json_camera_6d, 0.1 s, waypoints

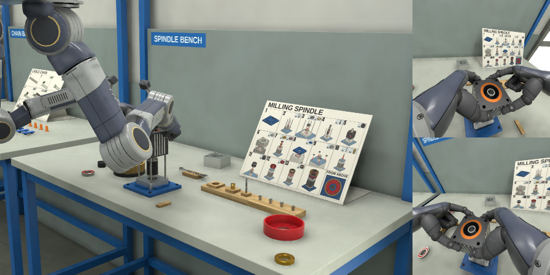R -164 -5 1584, -50 58 64, 70 -17 70, 76, tips 15 5 125, 23 98 127, 5 93 126, -10 43 56, -22 42 51. L -196 -14 1616, 50 80 -31, -70 17 -70, 74, tips 15 -4 125, 23 -92 125, 5 -92 125, -10 -43 56, -22 -42 51. Base. Camera 1382, 1 -98 -22
{"right": {"position": [-0.164, -0.005, 1.584], "rotation": [-0.509, -0.801, 0.316, 0.697, -0.169, 0.697], "gripper": 0.076, "thumb": [0.015, 0.005, 0.125], "index": [0.023, 0.098, 0.127], "middle": [0.005, 0.093, 0.126], "ring": [-0.010, 0.043, 0.056], "little": [-0.022, 0.042, 0.051]}, "left": {"position": [-0.196, -0.014, 1.616], "rotation": [0.507, -0.571, -0.646, -0.699, 0.166, -0.695], "gripper": 0.074, "thumb": [0.015, -0.004, 0.125], "index": [0.023, -0.092, 0.125], "middle": [0.005, -0.092, 0.125], "ring": [-0.010, -0.043, 0.056], "little": [-0.022, -0.042, 0.051]}, "base": [0.000, 0.000, 0.000]}

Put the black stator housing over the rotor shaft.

{"right": {"position": [-0.164, 0.004, 1.586], "rotation": [-0.502, -0.803, 0.322, 0.700, -0.158, 0.697], "gripper": 0.061, "thumb": [0.018, 0.049, 0.116], "index": [0.022, 0.085, 0.129], "middle": [0.005, 0.070, 0.122], "ring": [-0.010, 0.043, 0.055], "little": [-0.021, 0.042, 0.051]}, "left": {"position": [-0.196, -0.004, 1.618], "rotation": [0.511, -0.572, -0.642, -0.701, 0.156, -0.696], "gripper": 0.059, "thumb": [0.018, -0.044, 0.119], "index": [0.022, -0.071, 0.125], "middle": [0.005, -0.069, 0.121], "ring": [-0.010, -0.043, 0.056], "little": [-0.021, -0.041, 0.052]}, "base": [0.000, 0.000, -0.001]}
